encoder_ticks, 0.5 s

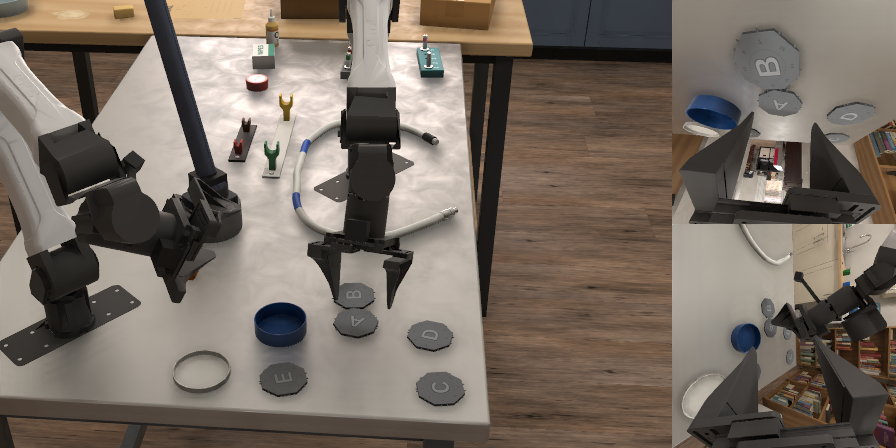R joints -2 -34 141 44 33 40, 229 -148 169, 30 83 -48, 26 42 87, 75. L joints 45 16 107 29 83 -15, 346 5 41, 25 -42 -87, 87 49 2, 75. Camera 1070 -743 838, -61 58 -54, 69 72 -1
2027,1658,3648,2553,2428,2499,75,2556,2231,3261,2377,2995,1880,75

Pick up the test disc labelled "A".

2028,1658,3648,2553,2428,2499,75,2564,2271,3286,2309,2979,1876,75
